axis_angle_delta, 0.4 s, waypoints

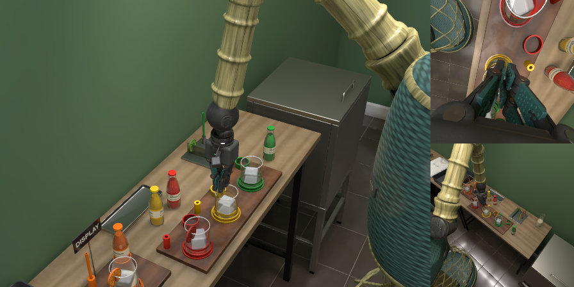R 553 -249 1003, 1 0 -100, 91 -42 1, 4. Base. Camera 463 911 1946, 8 -82 -57, -100 -9 0

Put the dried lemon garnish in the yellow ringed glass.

position: 0.1 0.1 -2.9; rotation: -0.68 0.73 -0.01 0.5; gripper: 0.0
base: 0.0 0.0 0.0
